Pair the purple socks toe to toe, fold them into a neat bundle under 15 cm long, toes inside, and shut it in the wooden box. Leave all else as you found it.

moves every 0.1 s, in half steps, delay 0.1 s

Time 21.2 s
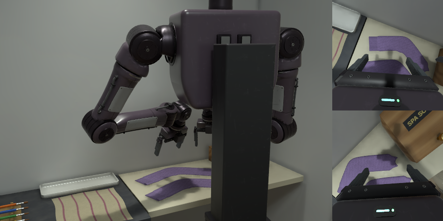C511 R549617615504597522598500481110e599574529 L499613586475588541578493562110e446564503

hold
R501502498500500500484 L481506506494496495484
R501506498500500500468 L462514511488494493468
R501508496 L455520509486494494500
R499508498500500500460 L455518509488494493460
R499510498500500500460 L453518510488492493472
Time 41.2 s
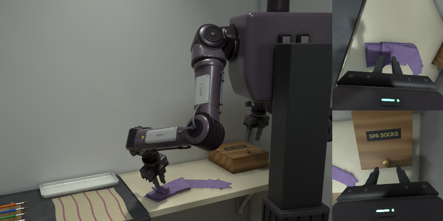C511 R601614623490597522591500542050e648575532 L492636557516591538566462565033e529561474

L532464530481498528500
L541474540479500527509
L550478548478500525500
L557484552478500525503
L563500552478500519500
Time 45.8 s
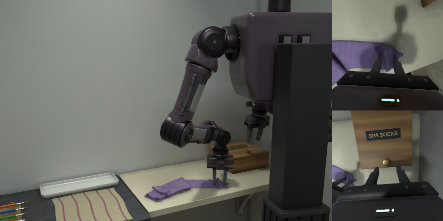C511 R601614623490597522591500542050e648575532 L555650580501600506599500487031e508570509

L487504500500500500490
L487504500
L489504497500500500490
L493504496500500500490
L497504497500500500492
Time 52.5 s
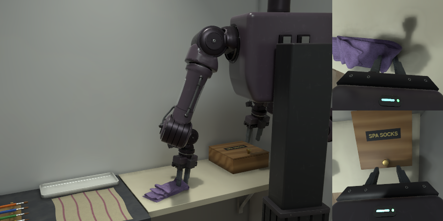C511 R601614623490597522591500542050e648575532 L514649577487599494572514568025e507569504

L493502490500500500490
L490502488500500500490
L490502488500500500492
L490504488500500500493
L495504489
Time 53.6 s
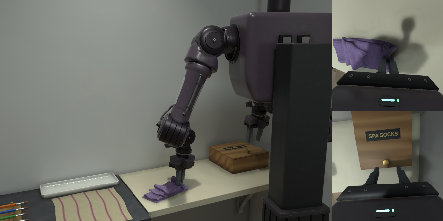C511 R601614624490597522591500542050e648575532 L511646575487599497572511568008e504567499

L470428469528498490500
L464440463529500485500
L464456463530500481500
L462472463529500477500
L460488462526500476500
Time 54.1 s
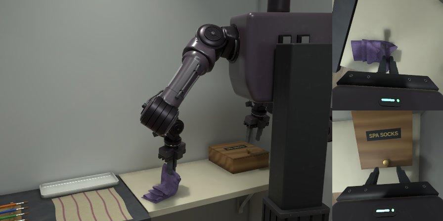C511 R601614623490597522591500542050e647575532 L501629565501597525571481567008e494544470

L459504460526500474500
L461514459523502472500
L462526463517504474500e516504491
L465536465515504473500e509520510
L467540466515504473500
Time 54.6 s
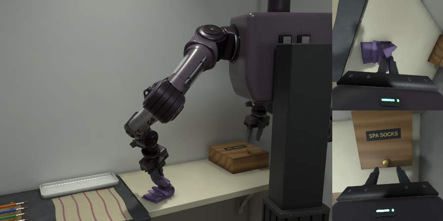C511 R601614623490597522591500542050e647575532 L490633555525586544564451559007e498540464

L470536467512504478521
L484520480507502488500
L496504493
hold
L504498499500500500500
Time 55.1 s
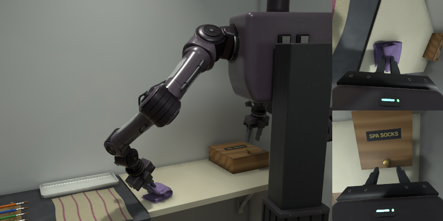C511 R601614623490597522591500542050e647575532 L484639549537578549558439554027e495541467

hold
hold
hold
hold
hold
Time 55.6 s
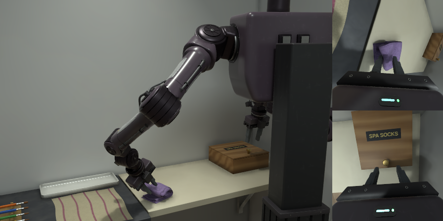C511 R601614623490597522591500542050e647575532 L484640549538578549557438554028e495541467

hold
L490470486493498512507
L479444477489498526515e527470457
L486448481489506528500e532482466
L497462488491516528522e523498485
L501476498493524525500e513506496
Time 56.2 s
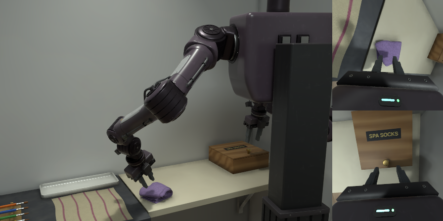C511 R601614623490597522591500542050e647575532 L481630546524587543569453556040e501537460

L505486503494526521510e509512504
L506490507495528518500e506516507
L510492505495530518507e504516507
L511492503495530518500e496506507
L514494504496530516506
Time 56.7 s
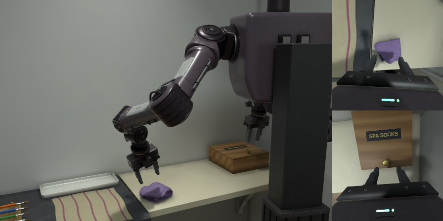C511 R601614623490597522591500542050e647575532 L482627547517593533587470539064e503540461

L512496507496530516500
L510494507497530518506
L510494507496530516500
L510496507496530516506
L510496507496530516500
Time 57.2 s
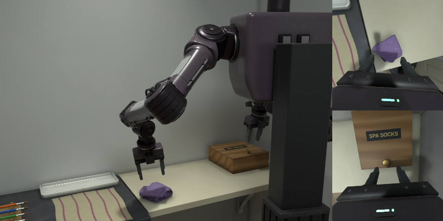C511 R601614623490597522591500542050e648575532 L485626549510596525599487510082e497538463

L510494507497530518506
L512494507497530518500
L512496507496530516506
L510496507496530516500
L510496507496530516506
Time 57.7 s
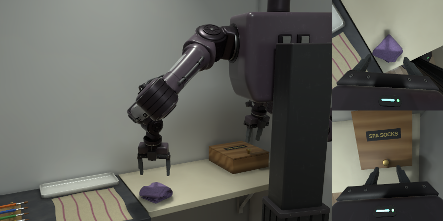C511 R601614623490597522591500542050e648575532 L487625551502598520599501484094e492536465

L509496508496530516500
L509496508496530514505
L510498505494532514500
L510502505496532514505
L509504508496532514500
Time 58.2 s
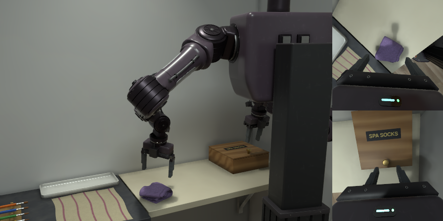C511 R601614623490597522591500542050e648575532 L490625554492598516587514452110e485534471

L508508506495532512500
L505518503493532506500
L504526499492530502500
L502516499494518500500
L501504498
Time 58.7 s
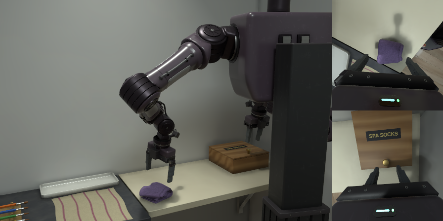C511 R601614623490597522591500542050e648575532 L491629555490599512568516428110e480534477

hold
hold
hold
hold
R494516502498500501497 L503520497491500492500
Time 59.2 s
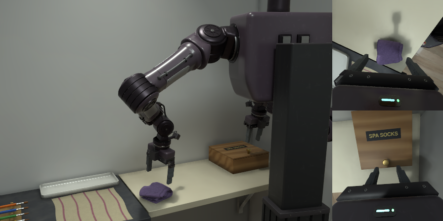C511 R601614623490597522591500542050e648575532 L491630555490599512568515428110e480534477

R488532503498502499500 L505540494481500485500
R489540505496502499500 L503550497483500486500
R494540508496500499500 L503552497491500492500
R497536505 L505554494495500497500
R501532502498500499500 L503550495
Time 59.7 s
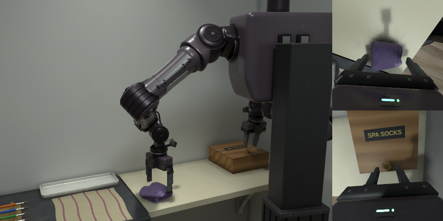C511 R598624625491598519591500541047e647575536 L491642555500600501568501427110e481543485

R501526502 L503540497
R501518502 L502528499
R502510501 L502514499
R502502499
hold
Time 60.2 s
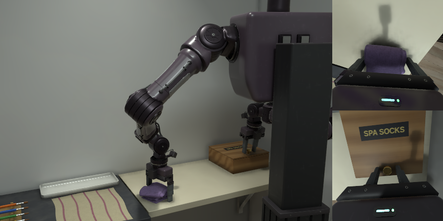C511 R598629626492598518591500541047e647575537 L491650554500600500568500427110e483546487

R501498498500500500497 L501500498502500499497
hold
hold
L501500498501500502497
R502498499500500500497 L501502498498500501497
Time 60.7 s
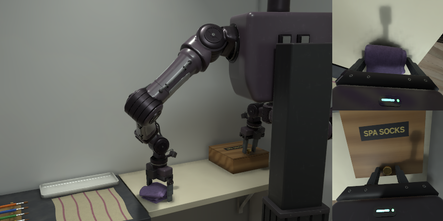C511 R598629626492598518591500541044e647575537 L491650554500600501568501427105e483546486

L501502498500500500497
R502500499500500500497 L500500500500500500497
L501500498500500500500
R502498499500500500497 L500502500501500502497
hold
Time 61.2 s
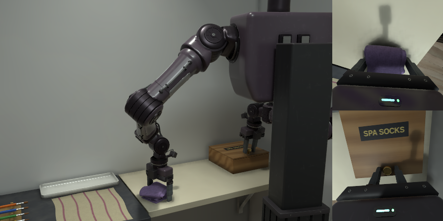C511 R598629626492598518591500541035e647575537 L491650554500600500568500427097e483546487

R501498498500500500497 L502500499502500499497
R501500498
R501500498500500500497 L502500499500500500497
hold
R502498499500500500497 L501502498500500500497
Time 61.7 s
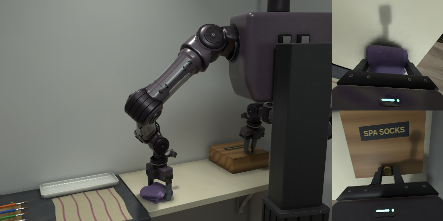C511 R598629626492598517591500541029e647575537 L491650555500600500568500427091e483546487

hold
R502500499500500500497 L501500498500500500497
hold
R502500499500500500497 L502502499501500502497
hold
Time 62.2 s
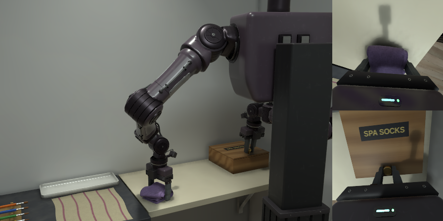C511 R598629626492598517591500541023e647575538 L491650554499600500568500427082e483546487

L502500499502500499497
hold
L502500499500500500497
hold
L502500499500500500497
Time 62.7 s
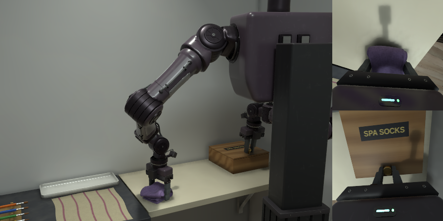C511 R598629626492598517591500541023e647575538 L491650554500600500568500427076e483546487

hold
L501500498500500500497
hold
L501500498500500500497
hold
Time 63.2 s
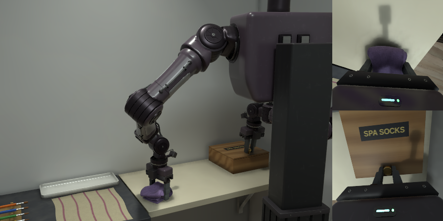C511 R598629626492598517591500541023e647575538 L491650554500600500569500427067e483546487

L501500498500500500497
hold
L502502499500500500497
hold
L502502499500500500497
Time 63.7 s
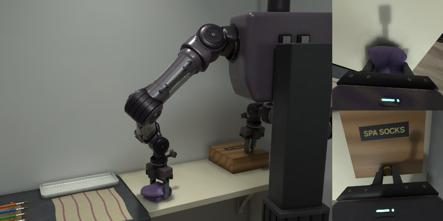C511 R598629626492598517591500541023e647575538 L491650554500600500569500427061e483546487

hold
L502500499500500500497
hold
L502500499502500499497
hold
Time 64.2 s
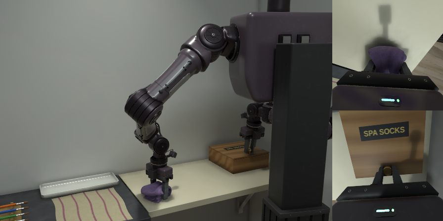C511 R598629626492598517591500541023e647575538 L491650554500600500569500427053e483546486

L502500499500500500497
hold
L502500499500500500497
hold
L502500499501500502497
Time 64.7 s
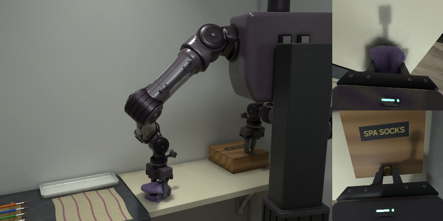C511 R598629626492598517591500541023e647575538 L491650554500600500569500427048e483546487

hold
L504500499500500500497
hold
L502500499502500499497
hold
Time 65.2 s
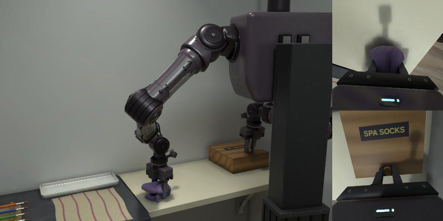C511 R598629626492598517591500541023e647575538 L491650554500600500569500427040e483546486

L502500499500500500497
hold
L500500500500500500497
hold
L502500499500500500497
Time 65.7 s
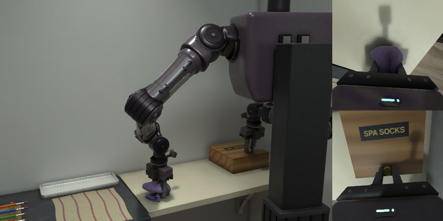C511 R598629626492598517591500541023e647575538 L491650554500600500569500427036e483546487

hold
L502500499500500500497
hold
L501500498500500500497
Le493496504
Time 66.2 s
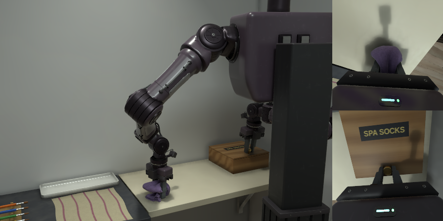C511 R598629626492598517591500541023e647575538 L491650554500600500569500427030e483546487

L502500499500500500497e482488509
Le475482516
R502494499 L502492499502500501497e474474512
R499478502502500501500 L499460498509500508500e471454492
R498458507505500503500 L504430499514498511500
